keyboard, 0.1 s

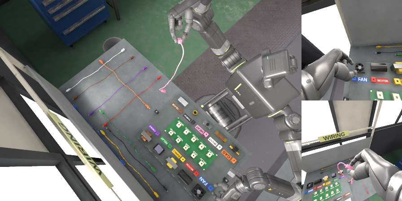R 97 530 422, 5 79 -62, -100 0 -7, 1, tips 16 36 124, 16 58 125, 7 45 63, -10 43 56, -22 42 51. L 308 986 -119, -34 93 15, 39 0 92, 11, tips 15 -28 124, 15 -65 125, 6 -44 74, -10 -40 66, -22 -39 60. Base. Camera 1169, -1 94 33, 100 1 0

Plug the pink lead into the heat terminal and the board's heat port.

R> a11 w9 x1
